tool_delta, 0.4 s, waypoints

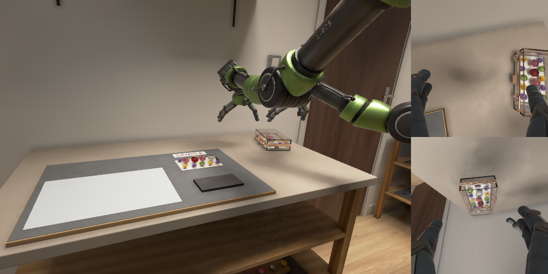R 338 179 956, -5 76 65, -100 0 -8, 126, tips 0 -72 145, 12 71 147, -12 71 147. L 156 213 1049, -4 89 46, 100 0 8, 126, tips 0 86 139, 12 -85 140, -12 -85 140. Base. Camera 337, 1 28 96, 100 -4 0

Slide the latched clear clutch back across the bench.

done
